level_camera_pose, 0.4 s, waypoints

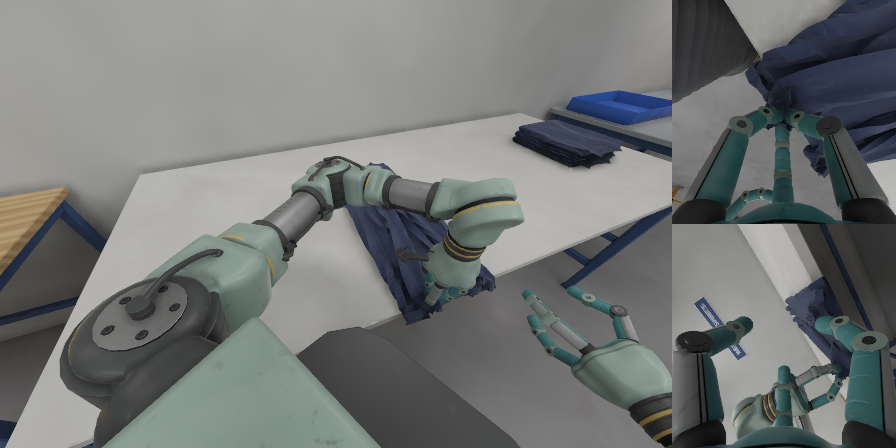R 383 386 196, -8 21 98, -85 49 -17, 80, tips 0 -48 147, 41 24 146, -41 24 146. L 209 439 247, 0 100 0, -34 0 94, 2, tips 0 8 147, 8 -4 147, -8 -7 147. Base. Head 41 43. Camera 486, 0 68 73, 100 0 0
R596597299492521598415549483080t500500500i500500500m500500500 L552610312500600500466500594002t500500500i500500500m500500500 B500500500 E500500

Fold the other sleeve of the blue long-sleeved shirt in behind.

R596597299492520598414549483080 L553613309500600500466500594017t500479487i475514481m523517482 E498500
